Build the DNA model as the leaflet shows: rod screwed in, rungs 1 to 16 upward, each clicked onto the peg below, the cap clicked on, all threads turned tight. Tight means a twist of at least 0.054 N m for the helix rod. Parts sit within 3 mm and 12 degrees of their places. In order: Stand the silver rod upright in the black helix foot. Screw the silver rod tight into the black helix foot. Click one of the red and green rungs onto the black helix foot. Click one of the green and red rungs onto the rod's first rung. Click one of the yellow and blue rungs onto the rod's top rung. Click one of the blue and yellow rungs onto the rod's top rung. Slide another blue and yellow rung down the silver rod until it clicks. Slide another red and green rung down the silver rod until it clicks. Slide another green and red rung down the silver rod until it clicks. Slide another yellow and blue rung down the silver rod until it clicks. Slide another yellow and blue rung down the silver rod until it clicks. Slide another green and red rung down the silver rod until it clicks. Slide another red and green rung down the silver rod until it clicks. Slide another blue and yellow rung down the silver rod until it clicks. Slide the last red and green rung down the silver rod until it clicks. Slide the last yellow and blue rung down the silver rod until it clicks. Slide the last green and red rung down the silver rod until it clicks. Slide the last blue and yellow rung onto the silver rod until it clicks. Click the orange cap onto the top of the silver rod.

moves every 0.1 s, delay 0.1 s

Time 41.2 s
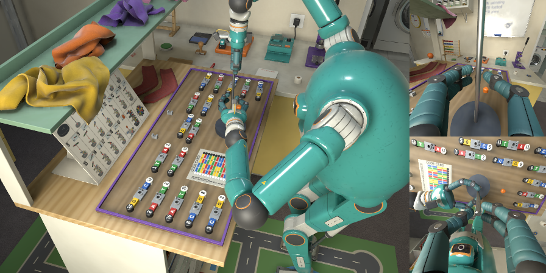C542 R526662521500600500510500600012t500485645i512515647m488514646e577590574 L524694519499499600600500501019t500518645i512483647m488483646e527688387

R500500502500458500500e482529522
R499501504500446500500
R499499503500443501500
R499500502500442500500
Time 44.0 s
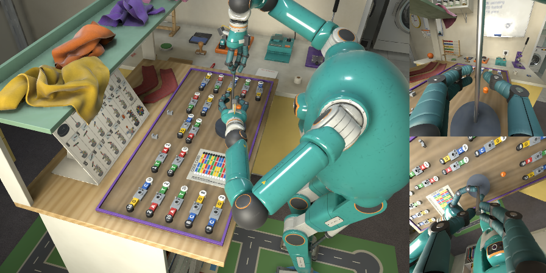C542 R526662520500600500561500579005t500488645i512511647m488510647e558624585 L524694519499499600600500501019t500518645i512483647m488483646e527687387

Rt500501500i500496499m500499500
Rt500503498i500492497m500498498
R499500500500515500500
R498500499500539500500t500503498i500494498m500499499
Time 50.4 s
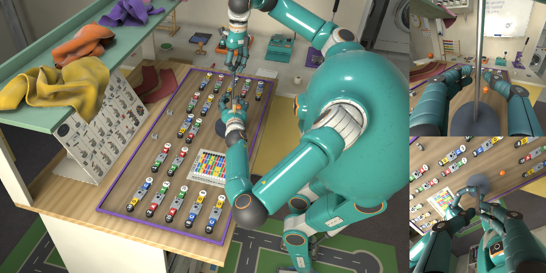C542 R526662520500600500564500577005t500489646i512511647m488510647e557625584 L524694519499499600600500501019t500518645i512483647m488483646e527687387

Rt500503498i500496498m500498499
Rt500506496i500493496m500497497
R500500500500509500500t500508495i500491496m500497497
R499500499500532500500t500508496
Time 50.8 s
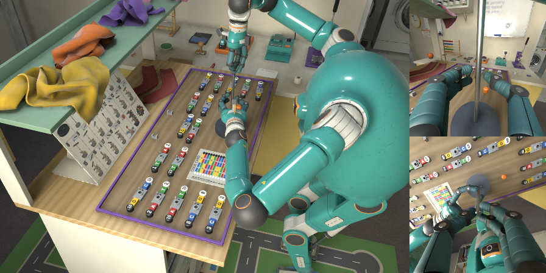C542 R526662520500600500558500581001t500490646i512511647m488505646e557624585 L524694519499499600600500501019t500518645i512483647m488483646e527687387

R498499499500551500500i500491497m500498499e505488499
R498499499500557500500
R498499500500558500500t500506498i500493498m500499500
R498499500500558500500t500507497i500493497e507487500
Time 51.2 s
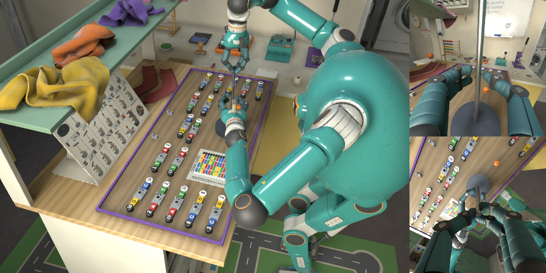C542 R525662520500600500595500530000t500492645i512510647m488503644e559620584 L524693519499499600600500501019t500518645i512483647m488483646e527687387

R498500501500559500500t500505498i500494497
R498500501499559500500t500506497i500493497e506487498
R498500501500558500500t500505498i500494497m500501500
R499500502500558500500t500504499i500495499m500502501e508486499
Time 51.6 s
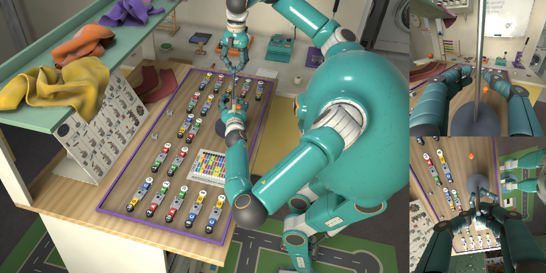C542 R524662520500600500583500445000t500491645i512510647m488503644e562615584 L524694519499499600600500501019t500518645i512483647m488483646e527687387

R499500502500559500500i500495498m500501501
R500499502499559500500t500503499i500496499m500502501e509486499
R499500501499558500500t500505498i500496498m500501500
R500500502500558500500t500504498
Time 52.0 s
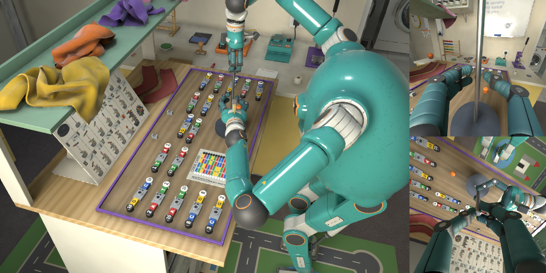C542 R524662521500600500509500400000t500491646i512510647m488504645e565609583 L524694519499499600600500501019t500518645i512483647m488483646e527688387

R502500502500559500500e510486498
R503500501500558500500
R504500501500557500500e510485495
R504500500500558500500t500504498i500494498m500499500e511484495
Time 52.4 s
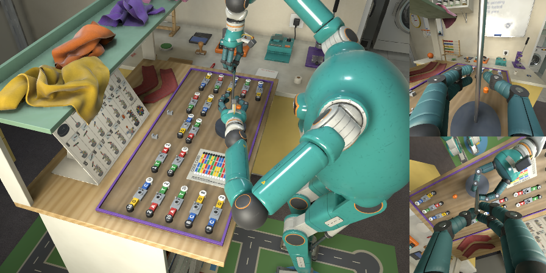C542 R524662522500600500429500430000t500491645i512510647m488505645e569604582 L524694519499499600600500501019t500518645i512483647m488483646e527687387

R504500499499559500500t500505498m500498499e511485494
R504499498499558500500i500493497e510485493
R504499498500558500500t500506498i500494498m500497499e510485491
R503500496500558500500e510484489
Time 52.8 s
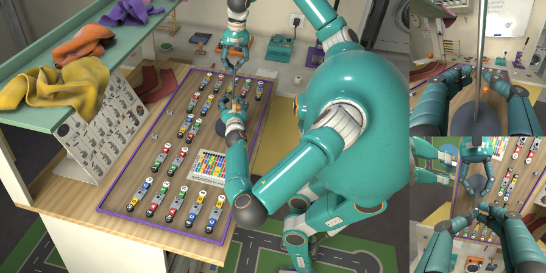C542 R525662523500600500401500510000t500494644i512509646m488504645e573597580 L524694519500500600600500500019t500518645i512483647m488483646e527687387

R502500496499558500500t500505498i500494498e509486488
R502499496499556500500t500505498m500497499e505492492
R501500496500556500500t500504498e500498497
R500500496500555500500t500499500i500499499m500501500e498501499
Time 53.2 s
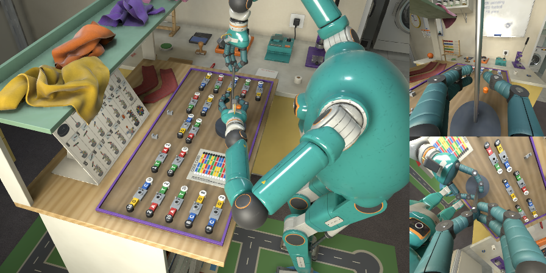C542 R526662522500600500445500583000t500496644i512507646m488504645e577592576 L524694519500499600600500500019t500518645i512483647m488483646e527687387

R500500496500550500500t500491501i500505500m500507501
R499500498500529500500t500488502i500509501m500510501
R499499498500509500500t500487502i500508501
Rt500491502i500505501
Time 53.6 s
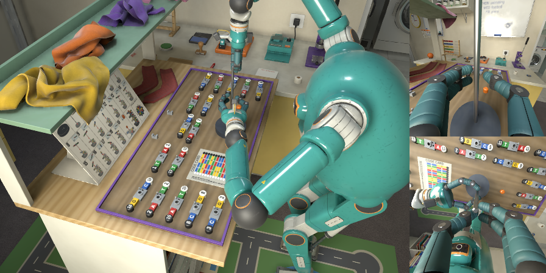C542 R526662521500600500508500600004t500490644i512512646m488510646e577591574 L524693519499499600600500501019t500518645i512483647m488483646e527687387

R500501500500500500500t500497500i500502500
Rt500501500
R500500500i500499500
R500499500t500495500i500505500m500506500 Lt500495500i500505500m500504500
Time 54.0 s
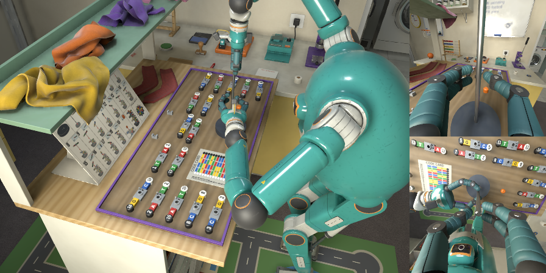C542 R526662521500600500510500600016t500482646i512516647m488515646e577591574 L524694519499499600600500501019t500518645i512483647m488483646e527687387

R501495500500499500500t500493500i500507500m500508500 L501500500500499500500
R504492501500497500500e500503507 L501500500500498500500t500495500i500505500m500504500
R512497505500490499500e498511517 Lt500495500i500505500m500505500
R522507509500481499500e498518527 Lt500495500i500505500
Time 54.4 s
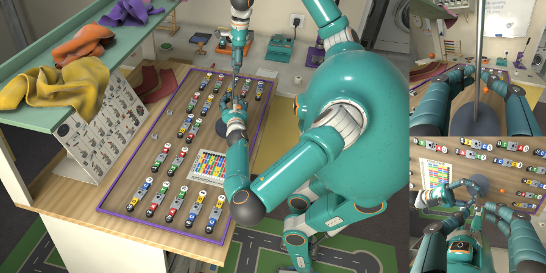C542 R527660521500600500508500600026t500478646i512521646m488521646e577591575 L524693519498499600600500502010t500514645i512487647m488487646e525684387

R533520513501472499500e500525535 Lt500501500i500502500m500505500
R539529517501467499500e505523535 Lt500493497i500505498m500504498
R531536523501470498500 Lt500481490i500514493m500512494
R519534527502477499500 L502499502501501500500t500471483i500521489m500520490
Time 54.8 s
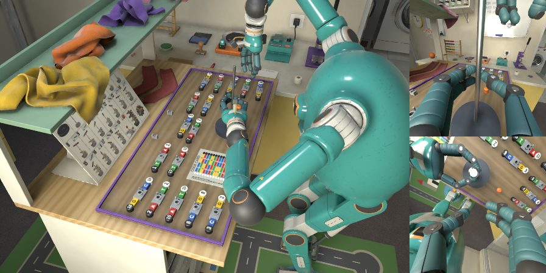C542 R540668526501600502469499595029t500477646i512522647m488523646e578600589 L524694519498499600600500502007t500513646i512489647m488490647e525684387

R506529528502486499500 L503499503501506500500t500470482i500523488m500522489
R496522525501493499500 L499500500500508500500t500472483m500522489
R492519524501496499500 L497501498499508500500i500524488
R490522529501496499500 L497501499500511500500
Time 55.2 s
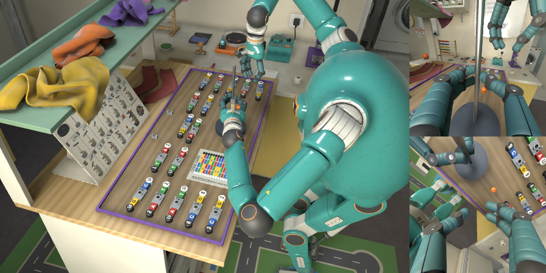C542 R544680538502600504447498585029t500477646i512522647m488523646e581608599 L524694520504499600600499496003t500510644i512490646m488490646e532697388

R486530537502495499500 L497501499500515500500i500523488
R483535544502494499500e507520517 L497501499500517499500
R482536546502491499500e507519515 L497501500500518500500
R483535546502487500500 L497501500500519500500
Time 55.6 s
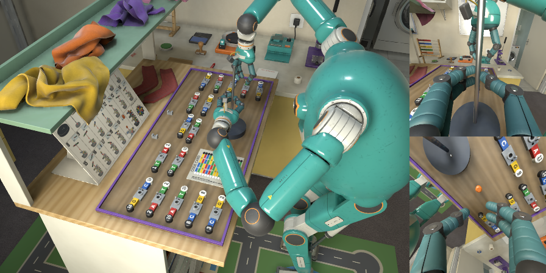C542 R538695557504600506439497579029t500477646i512522647m488523646e583616606 L523694520528499596596499472003t500510645i512491646m488491646e535708395

R484536546502481500500 L497501499500519500500
R484535545502475501500 L496500499500519500500
R484534544501473501500 L496500499500519500500
R487529538501476501500 L496501499500518500500
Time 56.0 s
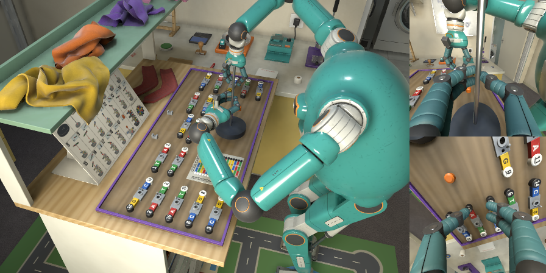C542 R532709574502600509421496561029t500477646i512522647m488523646e586626613 L524694520551499586586499449002t500510645i512491646m488491645e529708407

R491521527501482500500 L496500500500518500500
R494511515500490500500 L496500500500519500500e486492535
R497504506500496501500 L496500500500519500500e487491537
L495501500499518500500
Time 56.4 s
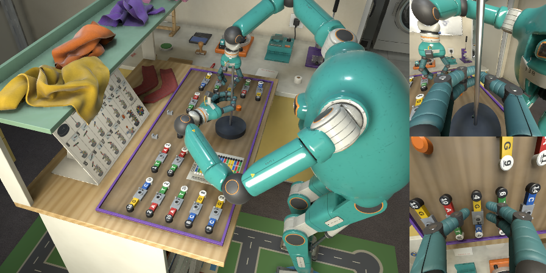C542 R527719587499600509407496536029t500477646i512522647m488523646e588632616 L524694521575497566566500425000t500506643i512494645m488494645e523705421

L495502501499518501500t500480487i500516492
L494502501499514501500t500488494i500509496m500509496
L495502500499507500500t500499500i500501500m500501500
L496502499t500501500i500498500m500498500
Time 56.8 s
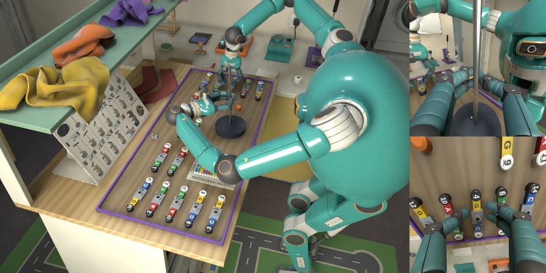C542 R528719588499600509407495536029t500477646i512522647m488523646e589632616 L524694521588498547547500412000t500504642i512497644m488496644e518700435

R499500499 Lt500502499i500497499m500497499
Lt500502499i500497499m500497499
Lt500505499i500493500m500494500
Lt500507500i500491501m500492501
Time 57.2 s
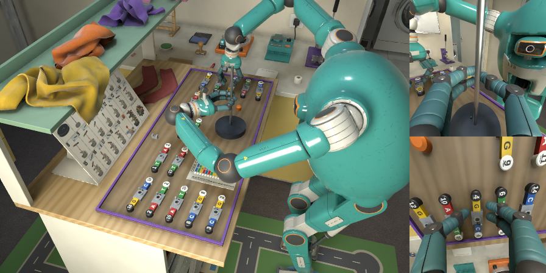C542 R527719587499600509407495536029t500477646i512522647m488523646e589632616 L524694521589498546546500411002t500510644i512492645m488491645e518700437

Lt500508501i500491501m500491501
Lt500508502m500494502
Lt500503501i500498501m500498501
Lt500500501
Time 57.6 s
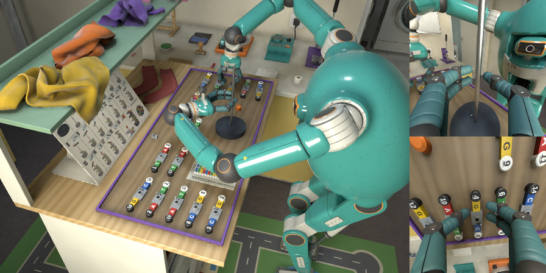C542 R527719587499600509407495536029t500477646i512522647m488523646e588632616 L523694521589498546546499411021t500520645i512482646m488482646e518699436

hold
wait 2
L495500497500499500500t500504500i500496500m500496500
L489500494500498501500t500505500i500495500m500495500
L483501489499492503500
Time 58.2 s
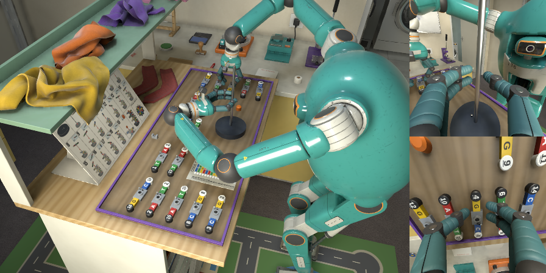C542 R527719587499600509407495536029t500477646i512522647m488523646e589632616 L522694520588498547547499412021t500519646i512482646m488482646e518699436

L479503485497485505500
L479505482494476508500e510508449
L481506481491468510500e518510437
L482506481488463510500e522503431
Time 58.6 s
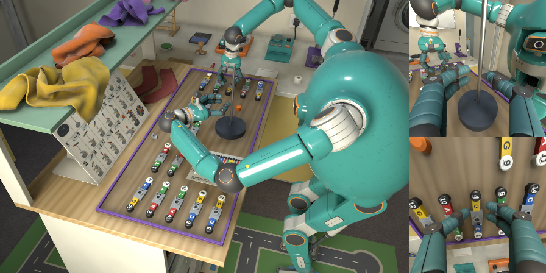C542 R527719587499600509407495536029t500477646i512522647m488523646e589632616 L513696515575508565566499425029t500524646i512478646m488478646e519700423

L483506482487462509500
L483507483486463507500
L483506484486463504500
L486505486487467502500
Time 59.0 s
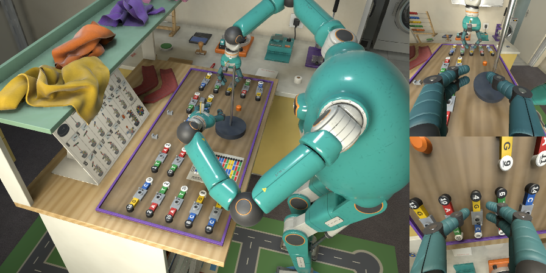C542 R527719587499600509407495536029t500477646i512522647m488523646e589632616 L504699507527532591596500471029t500524646i512478646m488478646e528697394

L488505488488472501500
L488504490489474500500e499478489
L488505490489472498500e500503502
L485505489488469497500e496514513
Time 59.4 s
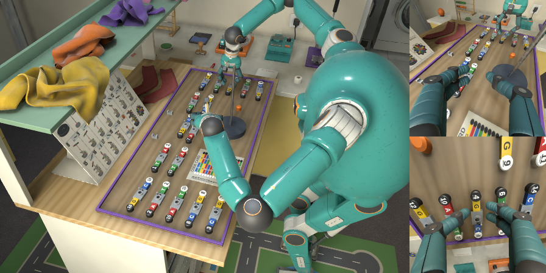C542 R527719587499600509407495536029t500477646i512522647m488523646e589632616 L499701502491548587599501510029t500524646i512478646m488478646e529683382

L482506488487466495500
L480506488487463492500
L479507487487461490500e474499540
L479506487488461489500e473495544
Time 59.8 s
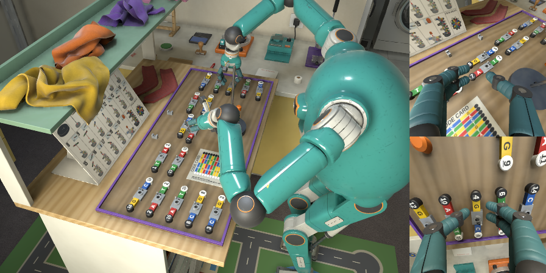C542 R527719587499600510407495536029t500477646i512522647m488523646e589632616 L492704496458564564584500554029t500524646i512478646m488478646e525688391

L479507487490461487500e476495545
L479508487491462485500e477483540
L479508486493462484500e478467531
L478507486495462484500e481461523
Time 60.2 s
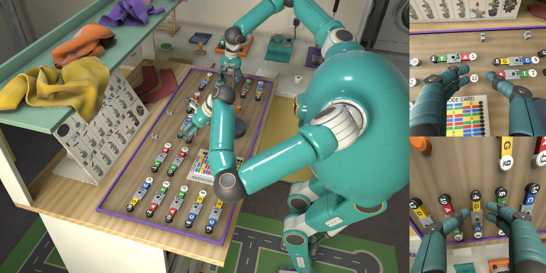C542 R527719587499600510407495536029t500477646i512522647m488523646e589632616 L481709489448583519534500594029t500524646i512478646m488478646e514684408

L478508485498462484500e486463518
L478507484501462484500e490466514
L478507484504462485500e493477511
L477508483506462485500e495484510
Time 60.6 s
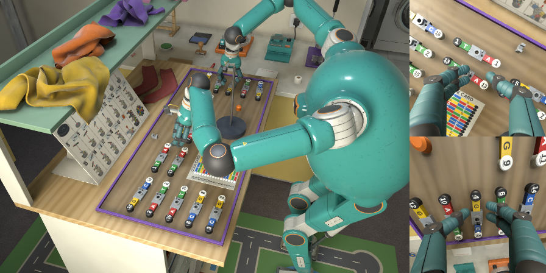C542 R527719587499600510407495536029t500477646i512522647m488523646e589632616 L472713482468594491478502598029t500524646i512478646m488478646e508668416

L478508484508463486500e498493506
L477506484509462488500
L480509483511463489500
L481508483512465492500
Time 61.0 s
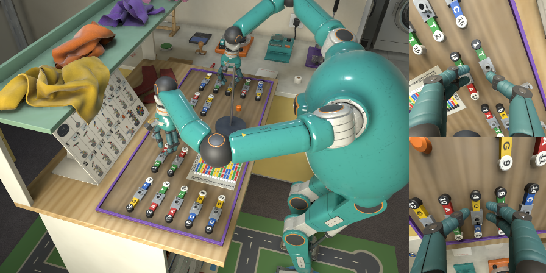C542 R527719587499600510407495536029t500477646i512522647m488523646e589632616 L463717475497599490428504569029t500524646i512478646m488478646e507664420

L484506486510472495500
L489505491507481497500
L494502495504490499500
hold
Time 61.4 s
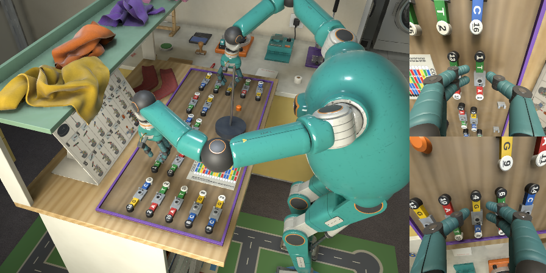C542 R527719587499600510407495536029t500477646i512522647m488523646e589632616 L456719469508600506406505533029t500524646i512478646m488478646e507667417

L500500500500500500500
hold
L500501500
L500508500
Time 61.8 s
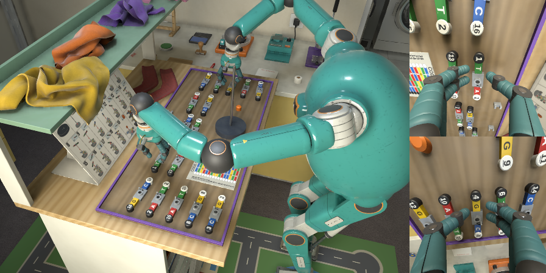C542 R527719587499600509407495536029t500477646i512522647m488523646e589632616 L456720469508599508405505531029t500524646i512478646m488478646e508667417

L501519500
L501522500
L500518501t500498500i500501500m500501500
L500512501t500495500i500504500m500505500
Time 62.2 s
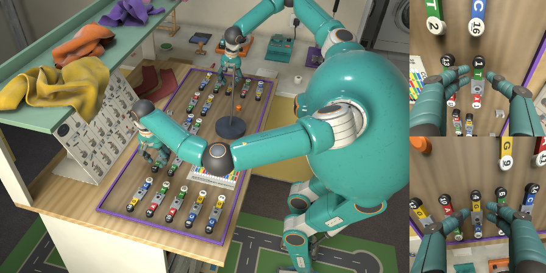C542 R527719587499600509407495536029t500477646i512522647m488523646e589632616 L456726469508599507405505531029t500524646i512478646m488478646e508670417

L500507500t500495500
Lt500495500i500504500m500505500
L500501499t500495500i500504500m500505500
Lt500494500i500504500m500505500
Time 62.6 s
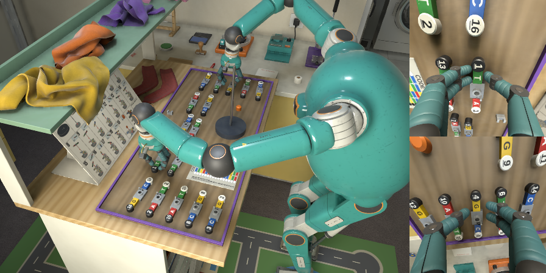C542 R527719587499600509407495536029t500477646i512522647m488523646e589632616 L456729469507599508405505531019t500519646i512482646m488483646e508671417

Lt500494500i500504500m500505500
Lt500499499i500505500m500499500
Lt500492497i500504499m500505498
Lt500483492i500510495m500512495
L500498500t500475488i500516493m500518493
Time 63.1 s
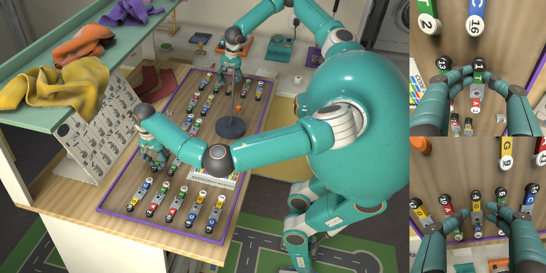C542 R527719587499600509407495536029t500477646i512522647m488523646e589632616 L456729469507599508405505531015t500517646i512485647m488485647e508671417

L500493500t500476488i500516493m500518492
L502483502
L505474504501500500500t500478489m500519492
L514466509502501499500i500517493
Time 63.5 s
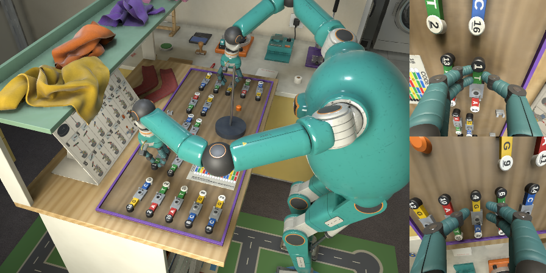C542 R527719587499600509407495536029t500477646i512522647m488523646e589632616 L456726469508599507405505531012t500514645i512485646m488485646e508670417

L523461514502501499500
L529456518503501499500
L534455520503501499500e499481494
L535455521503500498500e499476496
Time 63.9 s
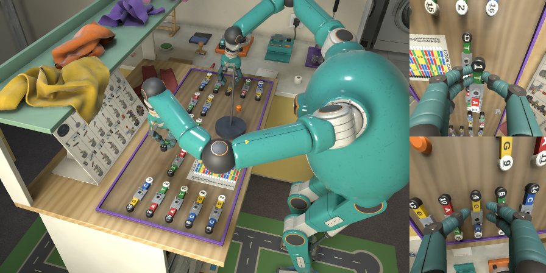C542 R527719587499600509407495536029t500477646i512522647m488523646e589632616 L467706476508599512406504532012t500515645i512485646m488485646e508664414

L536455522503500498500e499471499
L536454523504501498500e499471503
L536456522504501498500e500469504
L536456522503500498500e500470508
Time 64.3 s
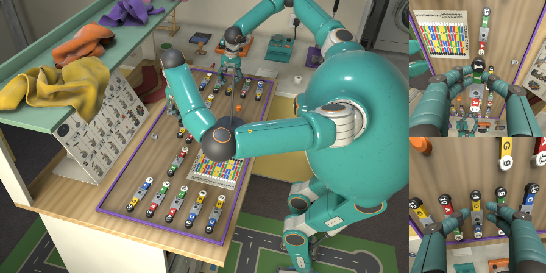C542 R527719587499600509407495536029t500477646i512522647m488523646e589632616 L483686486510598516406504534012t500515645i512485646m488485646e508652413

L536455522503500499500e500474511
L536455523503501499500e502470511
L536456523503501498500e502471515
L538461523503501498500e502476517
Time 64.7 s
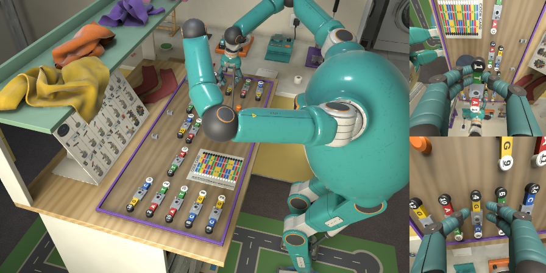C542 R527719587499600510407495536029t500477646i512522647m488523646e588632616 L499666496512597520406504534012t500515645i512485646m488485646e508639417

L541467524503501499500e501482521
L538479524502501499500e501486519
L532493521501502499500e500493517
L521501516
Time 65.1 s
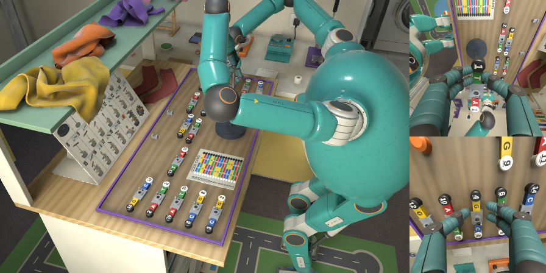C542 R527719587499600509407496536029t500477646i512522647m488523646e588632616 L516654507514596523407505536012t500515645i512485646m488485646e509630425

L510503510
L503504504
L501502501
hold
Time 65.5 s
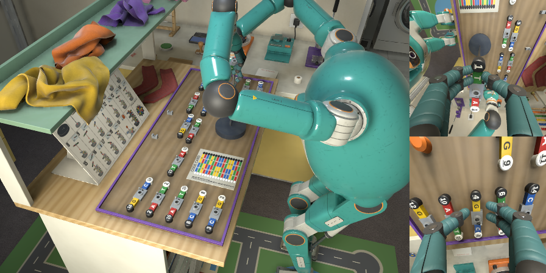C542 R527719587499600509407495536029t500477646i512522647m488523646e589632616 L520655510514596523407505537012t500515645i512485646m488485646e508630430

hold
L499504500501499497500
L499508501501499495500
L500507503499499497500
L502503505496500500500
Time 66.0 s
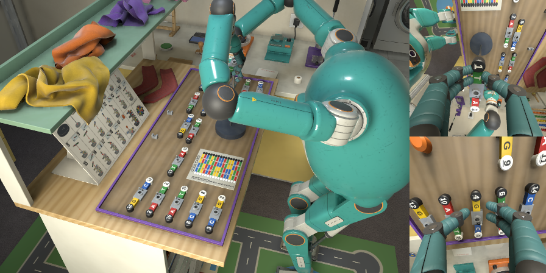C542 R527719587499600509407495536029t500477646i512522647m488523646e589632616 L520657511518595524407508536012t500515645i512485646m488485646e508632429

L502500504492500503500
L501499503489500505500e505482518
L500501501490500504500
L500503500494500503500e503489508
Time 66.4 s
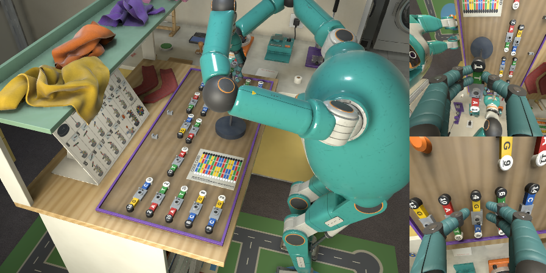C542 R527719587499600510407495536029t500477646i512522647m488523646e589632616 L521658512515598514407509535012t500515645i512485646m488485646e509628435

L500503500497500502500
hold
hold
hold
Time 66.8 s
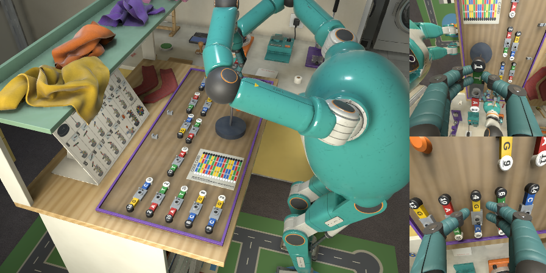C542 R527719587499600510407495536029t500477646i512522647m488523646e588632616 L521659512512599508407509535012t500515645i512485646m488485646e510625438

L500524500
L500549500
L499558500500500499500
L499554500
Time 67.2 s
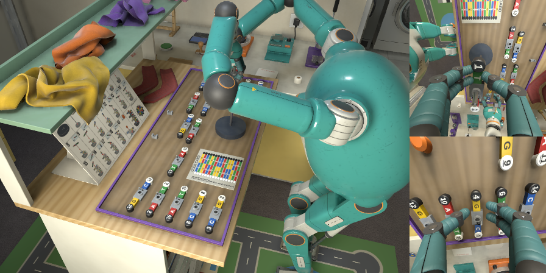C542 R527719587499600509407495536029t500477646i512522647m488523646e589632616 L521666512512599507407509535012t500515645i512485646m488485646e508631436

L500554500e495525495
L500554500
L500555499
L500555500
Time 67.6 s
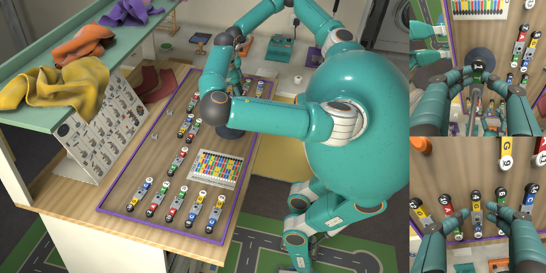C542 R527719587499600509407495536029t500477646i512522647m488523646e589632616 L521694512512599507407509535012t500515645i512485646m488485646e506643434

L500554500t500479490m500520491
L500550500
L500534500
L500516500500499500500
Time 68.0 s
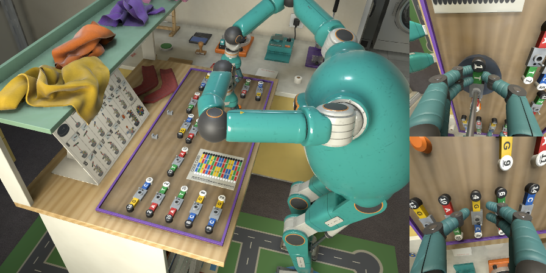C542 R527719587499600509407495536029t500477646i512522647m488523646e589632616 L521717512513599507407509535012t500515645i512485646m488485646e505656434

L502506499500495500500
L504503499500490500500
L504501498500488500500
L504500498500488500500
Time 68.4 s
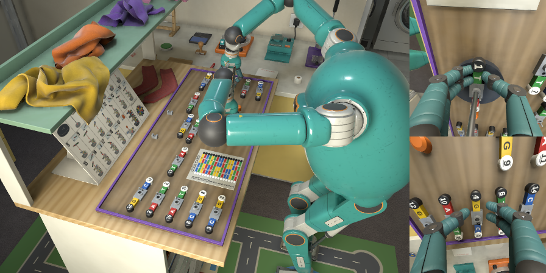C542 R527719587499600509407495536029t500477646i512522647m488523646e589632616 L522722512512599508405510529012t500515645i512485646m488485646e505658433

L503499499500492500500
hold
hold
L500500500500503500500
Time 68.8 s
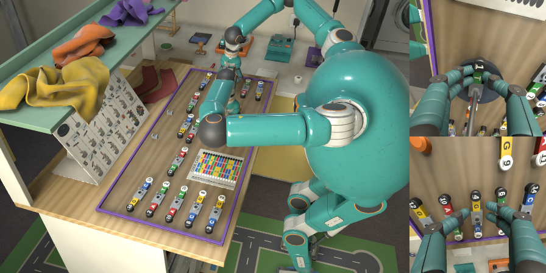C542 R527719587499600509407495536029t500477646i512522647m488523646e589632616 L523722511511599510402510516012t500515645i512487646m488485646e505658432

L498500500500507500500
L497500501500508500500
L497500501500508500500t500483493i500512495m500515494
L498500501500505500500t500494498i500504498m500505498
